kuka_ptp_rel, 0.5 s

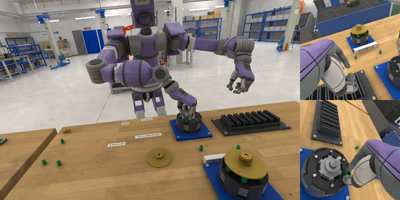R joints 96 25 -86 92 62 -52 22, 538 45 90, 3 0 -100, 64 76 1, 4, tips 16 33 125, 16 58 126, 7 45 63, -10 43 56. L joints 78 67 -54 98 86 -56 23, 539 260 167, -7 -37 -93, -98 18 0, 7, tips 18 -31 106, 18 -63 108, 6 -43 74, -10 -40 66. Torso joints 469. Base. Camera 1045 -217 440, -89 18 -41, 24 97 -9

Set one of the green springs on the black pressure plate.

R: GRIP(14.4)
R: SET_thumb({thumb_x -0.2, thumb_y -6.9, thumb_z 0.1})
R: SET_index({index_x -1.1, index_y 8.2, index_z -1.0})
R: SET_middle({middle_x 0.0, middle_y 1.0, middle_z 4.0})
R: SET_ring({ring_x 0.0, ring_y -1.1, ring_z 5.0})
